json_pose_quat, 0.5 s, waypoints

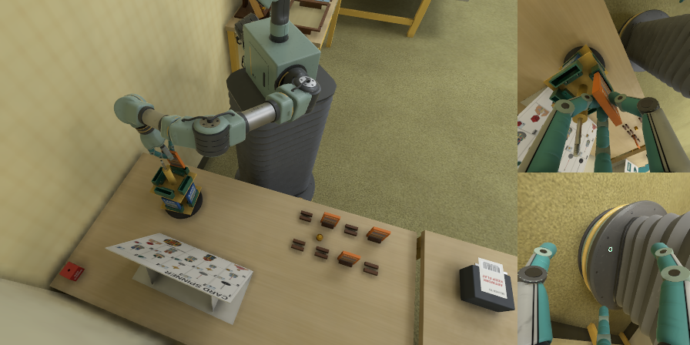R -78 -314 407, -12 48 -87, 42 82 39, 142, tips 0 -82 147, 71 41 147, -71 41 147. L 527 110 1013, -17 9 -98, -71 -70 6, 8, tips 0 16 146, 8 -7 144, -7 -6 144. Base. Camera 475 790 1820, -22 -49 -85, -90 43 -1
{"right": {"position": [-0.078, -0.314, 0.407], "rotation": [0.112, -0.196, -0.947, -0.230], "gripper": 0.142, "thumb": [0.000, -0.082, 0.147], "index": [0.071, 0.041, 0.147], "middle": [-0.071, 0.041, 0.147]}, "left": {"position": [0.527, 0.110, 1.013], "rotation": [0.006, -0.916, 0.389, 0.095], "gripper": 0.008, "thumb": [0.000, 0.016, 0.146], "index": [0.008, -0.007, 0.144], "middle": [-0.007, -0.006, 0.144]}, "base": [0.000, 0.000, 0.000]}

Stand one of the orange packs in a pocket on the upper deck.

{"right": {"rotation": [0.112, -0.197, -0.947, -0.229]}, "left": {"position": [0.528, 0.109, 1.003], "rotation": [0.005, -0.920, 0.381, 0.089], "gripper": 0.000, "thumb": [0.000, 0.009, 0.143], "index": [0.006, -0.003, 0.142], "middle": [-0.005, -0.001, 0.142]}}
